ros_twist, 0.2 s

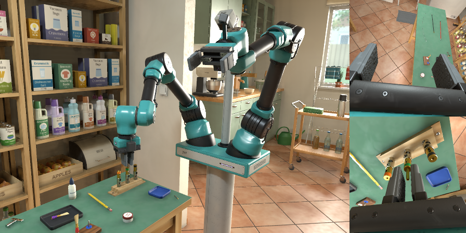R 695 -31 113, 0 0 -100, -97 24 0, 14. L 714 347 512, 92 7 -39, 8 -100 1, 94. Camera 1364 788 518, -74 -64 -20, -65 76 3

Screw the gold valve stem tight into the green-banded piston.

right_twist: {linear: {x: 0.000, y: 0.000, z: 0.000}, angular: {x: 0.00, y: 0.00, z: 1.93}}
right_gripper: {position: 0.014}
left_twist: {linear: {x: 0.000, y: 0.000, z: 0.000}, angular: {x: 0.00, y: 0.00, z: 0.00}}
left_gripper: {position: 0.094}
